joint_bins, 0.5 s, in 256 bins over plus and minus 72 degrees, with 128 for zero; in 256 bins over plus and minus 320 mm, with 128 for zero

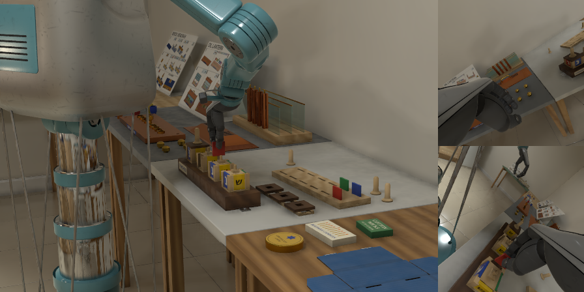R joints -7 65 -37 122 52 -32 -18, 268 -227 125, 3 3 -100, 54 84 4, 1, tips 15 38 124, 21 53 126, 5 54 125. L joints -18 72 -11 130 43 -38 32, 338 285 217, 0 -15 -99, -94 34 -5, 12, tips 15 -33 124, 21 -60 126, 4 -61 125. Torso joints 438. Base. Camera -1141 -1380 553, 75 61 -23, 63 -78 -3

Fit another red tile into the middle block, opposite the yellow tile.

124 127 130 128 122 130 131 0 128 128 128 128 128 128 128 128 128 128 128 128 128 128 128 128 32 128 128 128 128 128 128 128 128 128 128 128 128 128
